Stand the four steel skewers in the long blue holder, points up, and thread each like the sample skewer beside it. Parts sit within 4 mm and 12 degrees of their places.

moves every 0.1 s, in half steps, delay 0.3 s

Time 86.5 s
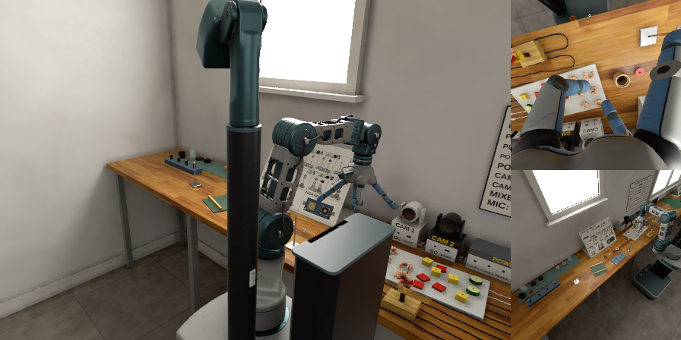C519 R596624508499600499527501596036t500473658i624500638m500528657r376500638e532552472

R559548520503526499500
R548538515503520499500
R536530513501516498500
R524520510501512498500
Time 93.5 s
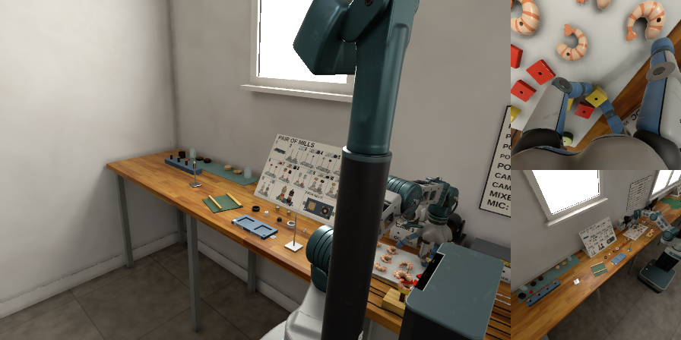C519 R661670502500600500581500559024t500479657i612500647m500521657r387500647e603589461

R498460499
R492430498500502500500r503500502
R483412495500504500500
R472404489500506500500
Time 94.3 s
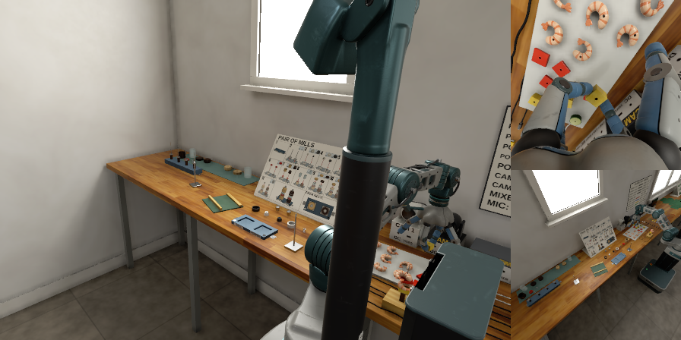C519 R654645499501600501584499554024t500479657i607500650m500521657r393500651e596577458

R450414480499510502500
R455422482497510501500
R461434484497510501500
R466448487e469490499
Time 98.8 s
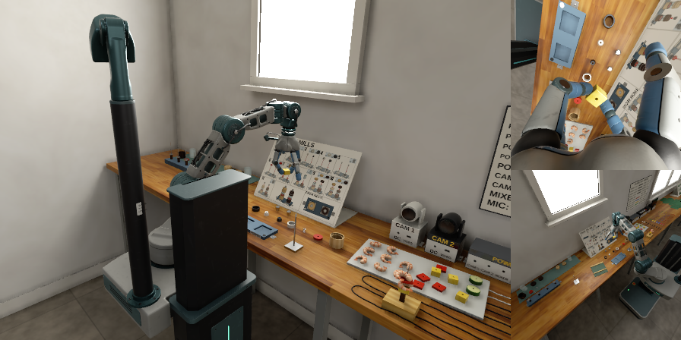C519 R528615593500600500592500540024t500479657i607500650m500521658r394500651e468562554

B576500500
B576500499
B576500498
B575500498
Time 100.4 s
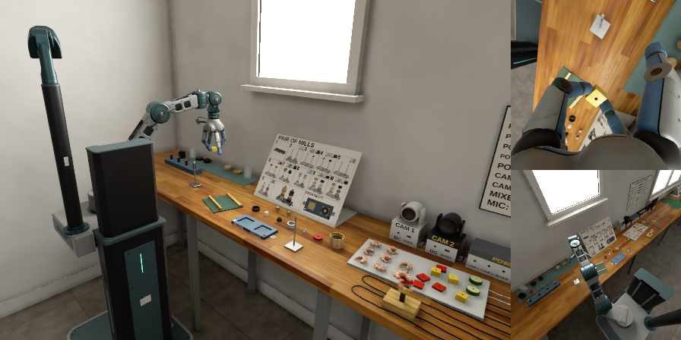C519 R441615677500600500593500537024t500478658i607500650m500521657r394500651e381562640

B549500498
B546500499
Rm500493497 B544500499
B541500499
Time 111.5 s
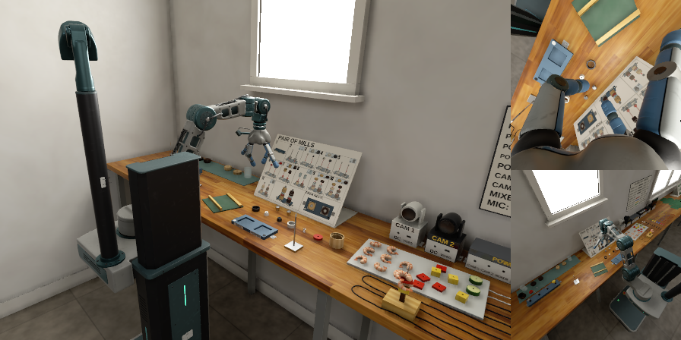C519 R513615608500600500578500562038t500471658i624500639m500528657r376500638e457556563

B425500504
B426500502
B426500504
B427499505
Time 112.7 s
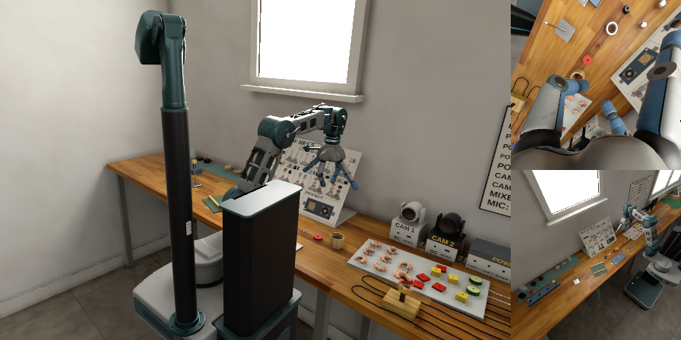C519 R584615548500600500576500565038t500471658i624500639m500528657r376500638e527556503

B445500503
B448500504
B451500503
B454499503
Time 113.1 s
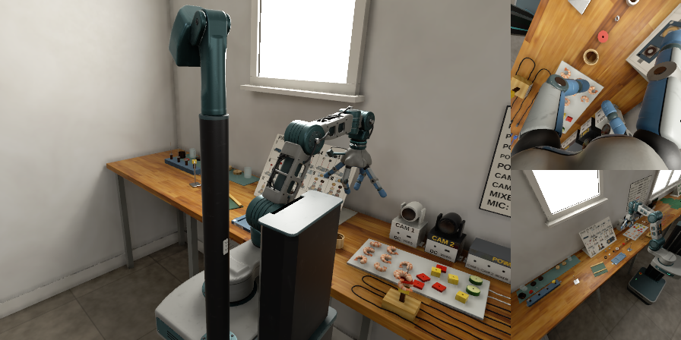C519 R600615534500600500575500566038t500471658i624500639m500528657r376500638e546556488

B457500503
B460500501
B464500501
B468500502
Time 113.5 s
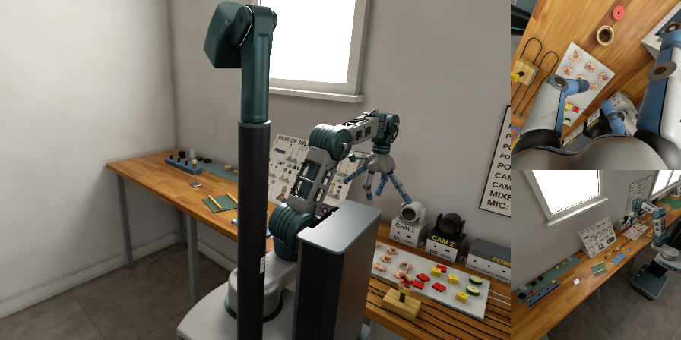C519 R617615521500600500574500567038t500471658i624500639m500528657r376500638e561556475

B472500502
B475500502
B479500502
B483500501
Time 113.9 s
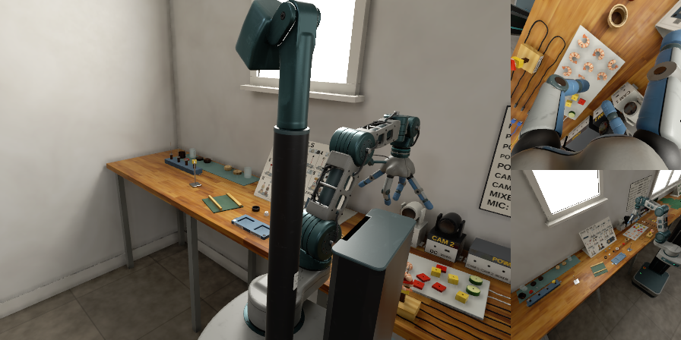C519 R628615512500600500574500567038t500471658i624500639m500528657r376500638e572556466

B487500500
B490500500
B494500500
hold
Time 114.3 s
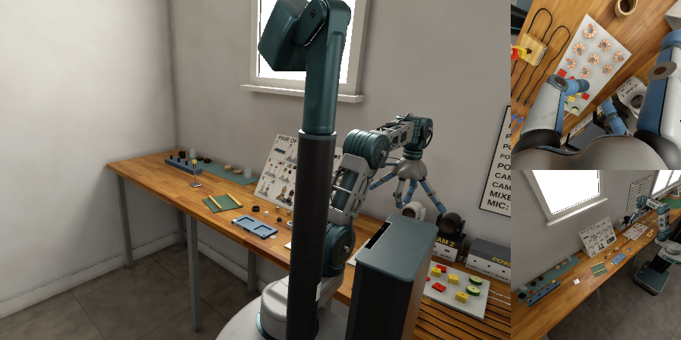C519 R633615508500600500574500567038t500471658i624500639m500528657r376500638e578556462

hold
R511514491500496500500
R526530479500492500500
R542550467500488500500
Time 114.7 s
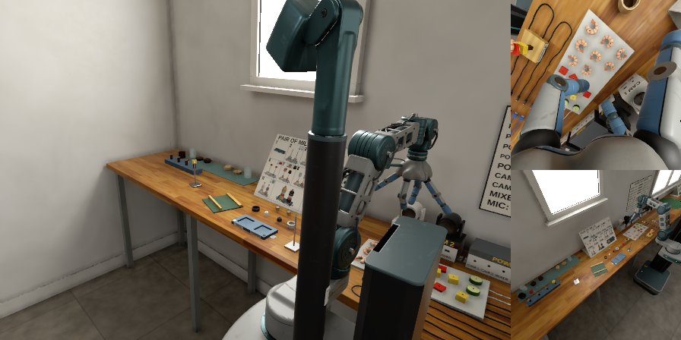C519 R635615507500600500574500567038t500471658i624500639m500528657r376500638e579556461

R549564459500484500500
R557572453500482500500
R560574450500482500500
R559576452501482498500
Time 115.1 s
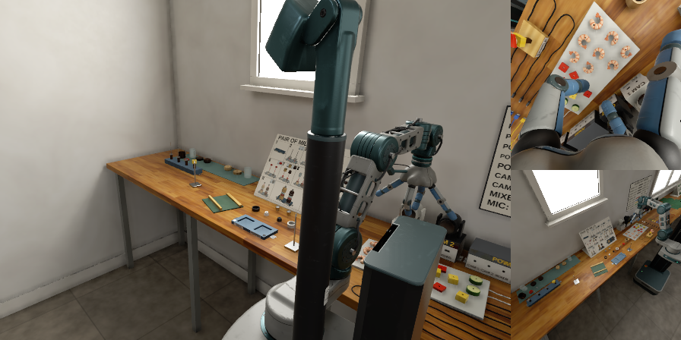C519 R642624501500600500568500573038t500471658i624500639m500528657r376500638e583557459

R559576452501482498500
R559574452501482498500
R557572453500482500500
R551564457500484500500
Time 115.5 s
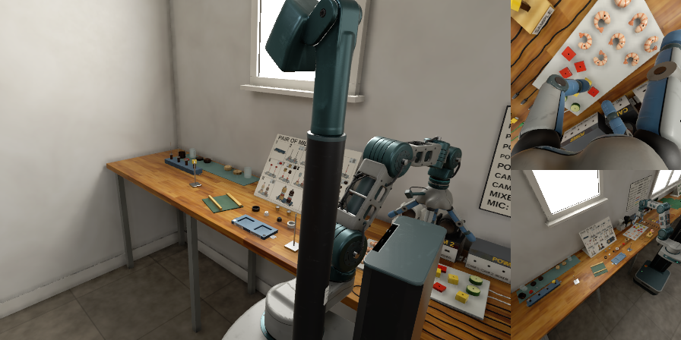C519 R653638492500600500559500581038t500471658i624500639m500528657r376500638e593561456

R545556464501486498500
R536544472501490498500
R528534477499492497500
R519524485499494497500
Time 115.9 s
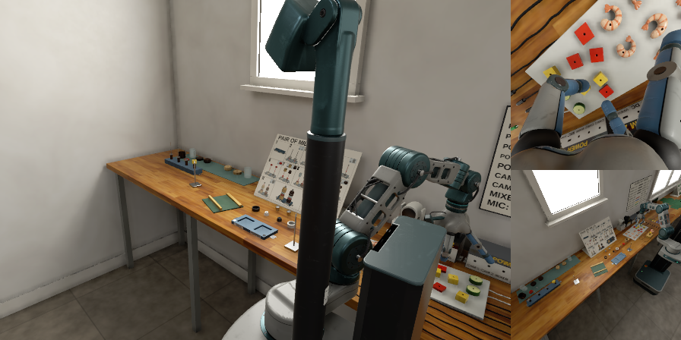C519 R665654482499600500547500588038t500471658i624500639m500528657r376500638e603567453

R512516489
R506508495
R503502499500500500500
hold
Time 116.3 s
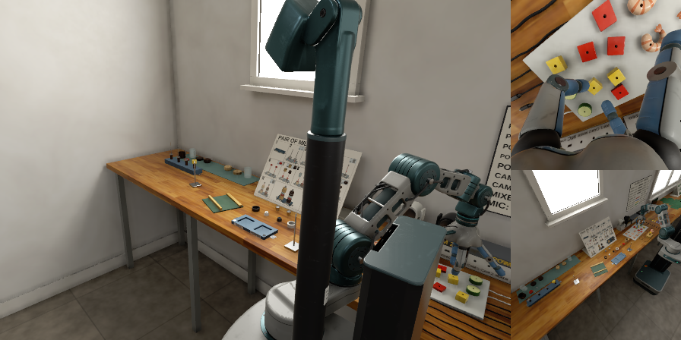C519 R670660478500600500543500590038t500471658i624500639m500528657r376500638e607571452

hold
hold
R500516500
R499534502500498500500
R499542502500496500500
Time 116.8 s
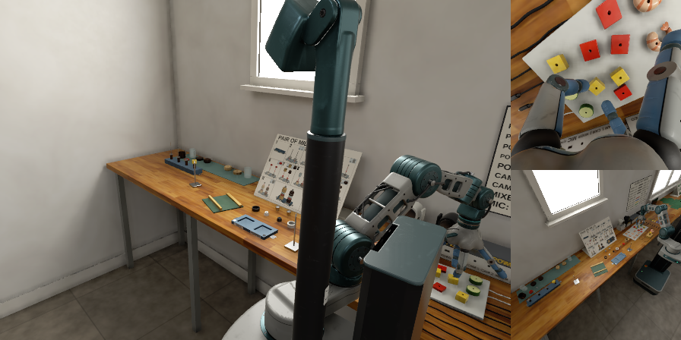C519 R670660478500600500543500590038t500471658i624500639m500528657r376500638e607571452

R499536502
R498526499
R500520500
R500510500
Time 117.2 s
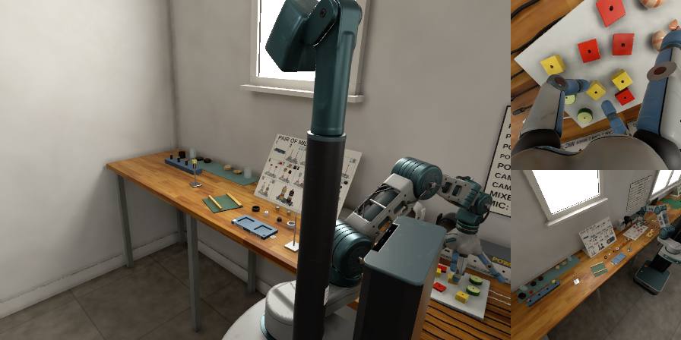C519 R670667478500600500542500591038t500471658i624500639m500528657r376500638e609574453

hold
hold
hold
hold
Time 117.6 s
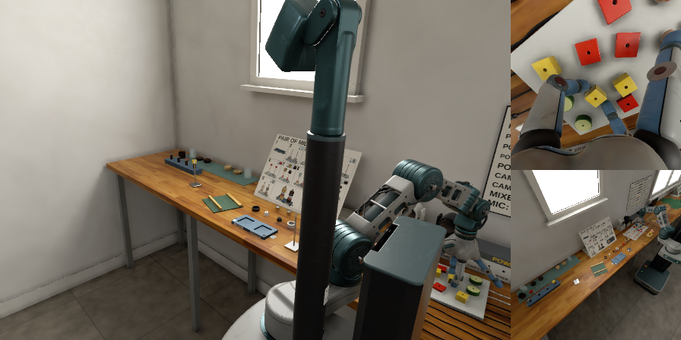C519 R670670478500600500542500591037t500472658i624500639m500528657r376500638e610574453

Rt500505500m500490500
hold
Rt500505500m500496500
Rt500505500m500497500
Rt500502499m500497499
Rt500503498i497500502m500492497r503500503
Ri495500505r506500505
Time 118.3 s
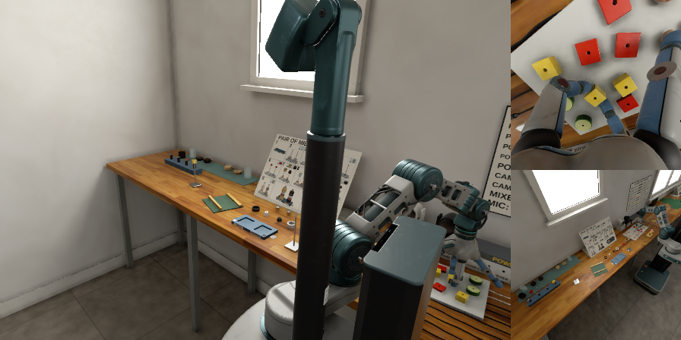C519 R670670478500600500542500591026t500477658i624500639m500522658r376500638e610574453

Rt500504498i493500506r507500506
Ri493500505r506500505
Ri494500505r507500505
Ri495500504
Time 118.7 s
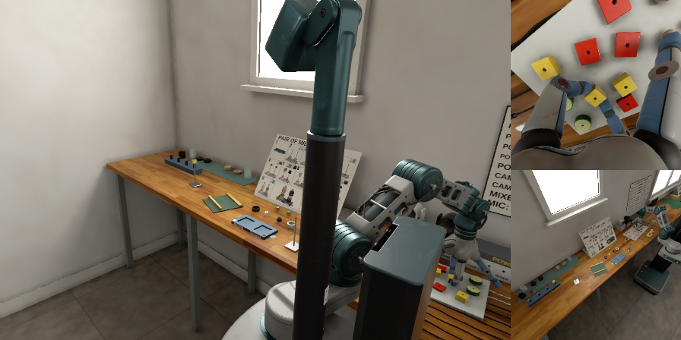C519 R670670478500600500542500591024t500477657i618500643m500520657r382500643e610574453

R500496500i494500504r505500503
R498478499t500504499i499500501r505500503
R494454505r505500503
R476432518500504500500i499500500
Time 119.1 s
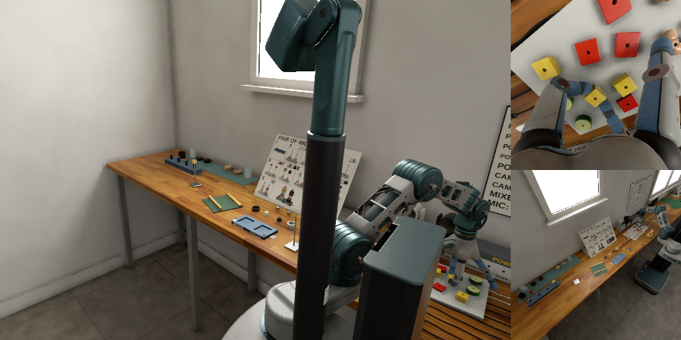C519 R670669478500600500542500591024t500477657i611500649m500520657r389500648e610574453

R454422532500508500500i501500499
R433426546500512500500
R423434553500516500500i497500502e438456512
R419438558499516502500
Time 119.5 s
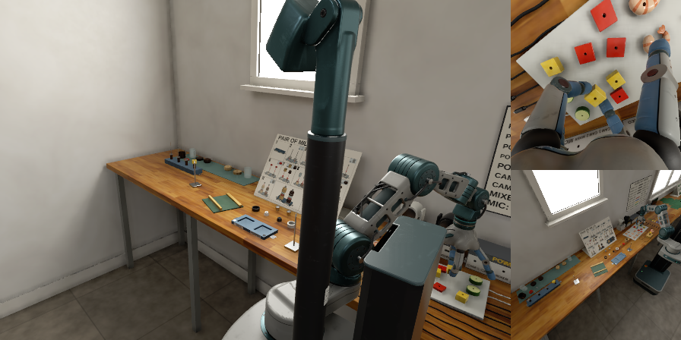C519 R664655483501600500545499589024t500477657i612500648m500520657r392500650e603568454

R417438556499516502500
R417440558499516502500
R417440558499516502500
R419440556499516502500
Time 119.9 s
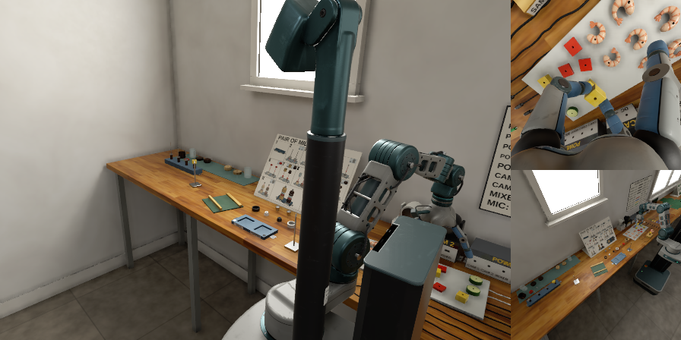C519 R649644493501600500554499584024t500477657i609500650m500520657r393500650e589559457

R419438556499516502500
R419438556499516502500
R420440555500514500500
R428446551500514500500
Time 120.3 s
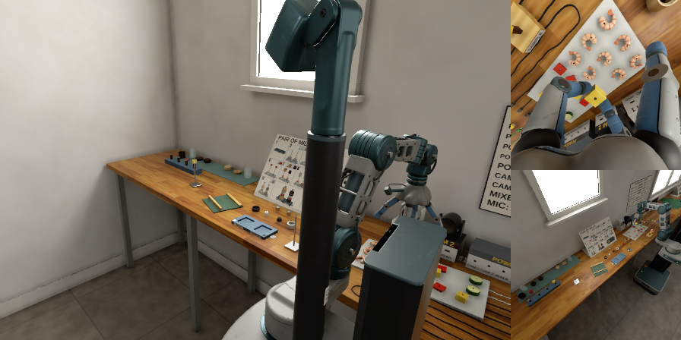C519 R632631505501600500564500577024t500477657i609500650m500520657r393500650e576555460

R435452547501512503500
R446462538501510503500
R460470527500508500500
R471478520500506500500
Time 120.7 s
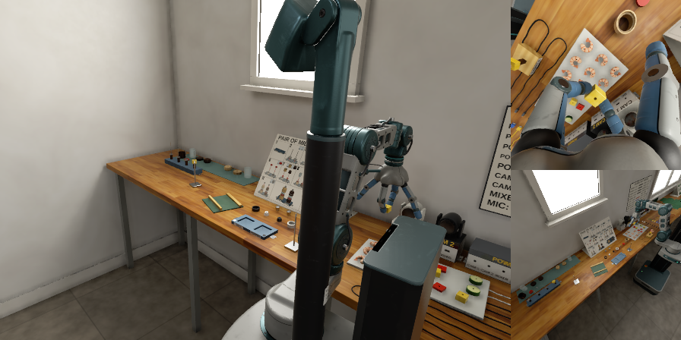C519 R617620516501600500571500570024t500477657i609500650m500520657r393500650e567553463

R483486514
R492494506
hold
hold
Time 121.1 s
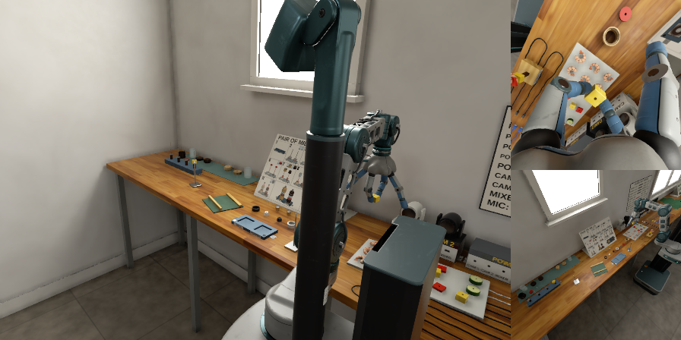C519 R610615520500600500575499567024t500477657i609500650m500520657r393500650e563553465

hold
hold
hold
hold
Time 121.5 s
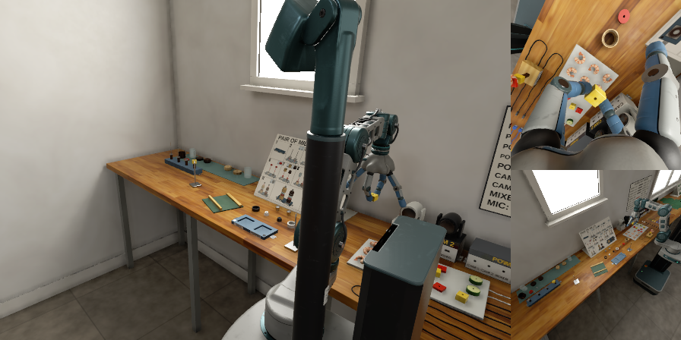C519 R610615520500600500574500567024t500477657i609500650m500520657r393500650e563553465

B503500500
B507500500
B511500499
B515500499
B518500498
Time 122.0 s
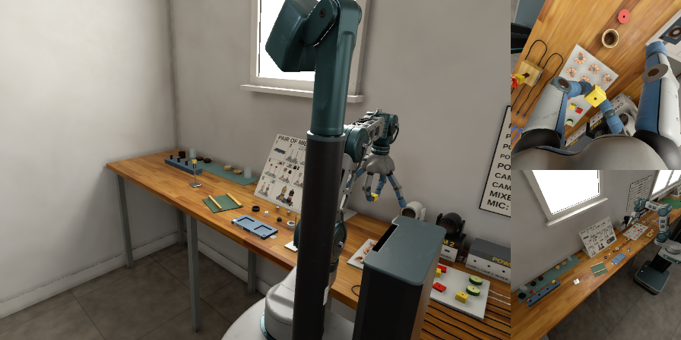C519 R609615521500600500574500567024t500477657i609500650m500520657r393500650e562553466

B522500498
B526500498
B529500498
B532500498
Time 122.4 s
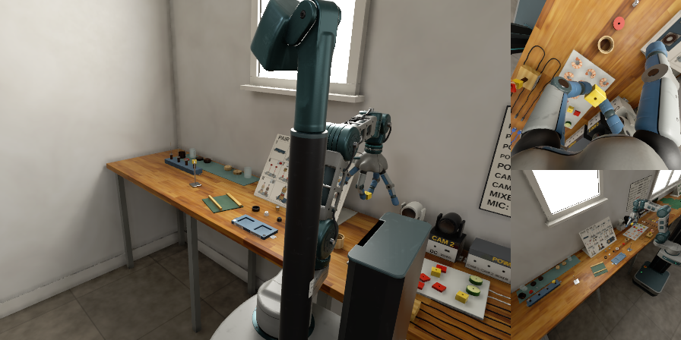C519 R602615526500600500575500566024t500477657i609500650m500520657r393500650e557553470

B536500497
B539500497
B543500497
B546500497
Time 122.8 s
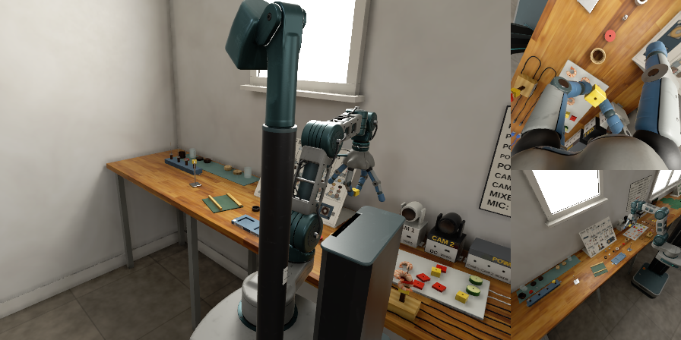C519 R593615534500600500575500566024t500477657i609500650m500520657r393500650e546553479

B548500496
B551500496
B554500496
B557500496
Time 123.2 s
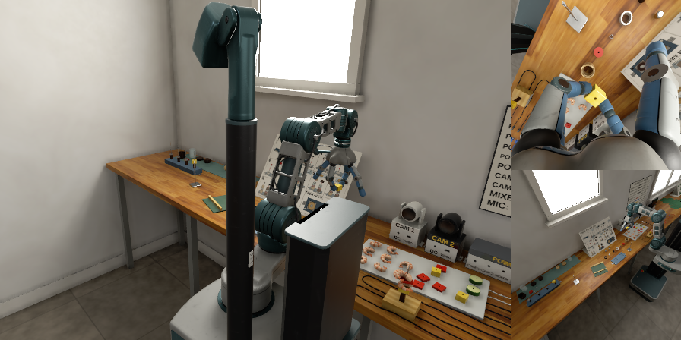C519 R579615546500600500576500565024t500477657i609500650m500520657r393500650e531553491

B559499495
B562499495
B564500496
B566500498
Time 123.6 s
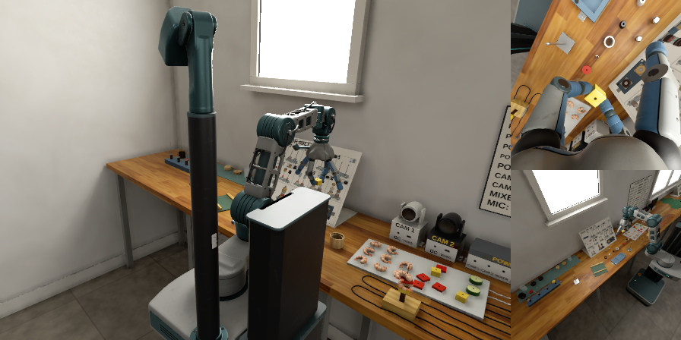C519 R561615560500600500577500564024t500477657i609500650m500520657r393500650e513553506

B567500496
B569499495
B570499494
B572499495
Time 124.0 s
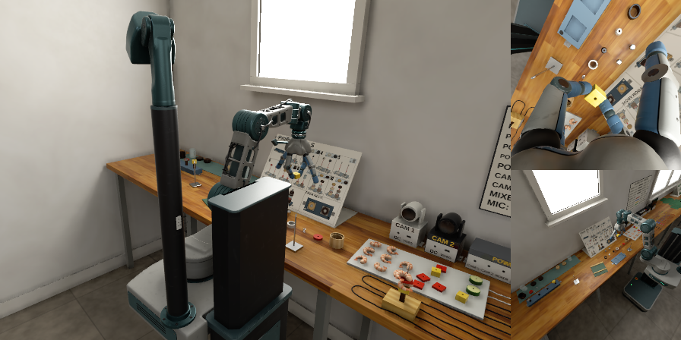C519 R538615580500600500577500563024t500477657i609500650m500520657r393500650e492553524

B573500497
B574500496
B575500495
B576499494
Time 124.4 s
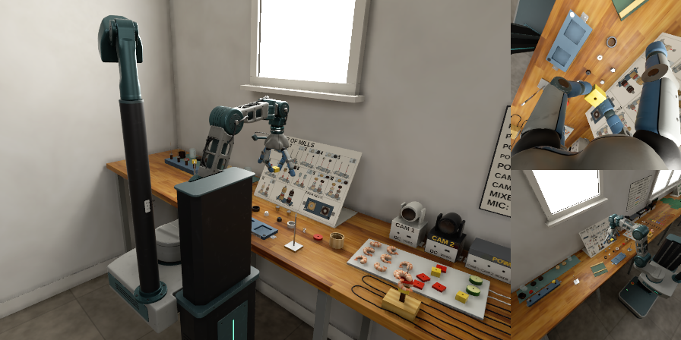C519 R519615597500600500578500562024t500477657i609500650m500520657r393500650e470553545

B576499494
B576500495
B576500497
B576500495
